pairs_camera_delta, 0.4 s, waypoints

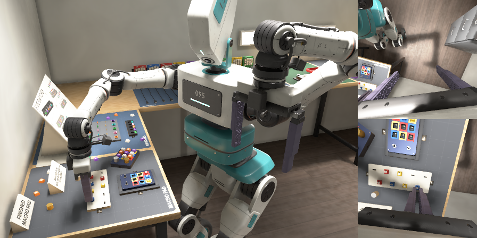R -302 258 994, 1 90 44, 27 42 -87, 10. L 186 77 680, 1 90 43, 65 32 -69, 128. Base. Camera 1492, -1 -90 -43

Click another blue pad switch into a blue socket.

R: position x=+0 y=+1 z=+0 grip=-10 | L: position x=+0 y=+0 z=+0 | base forward=+0 left=+0 turn_left=+0.0
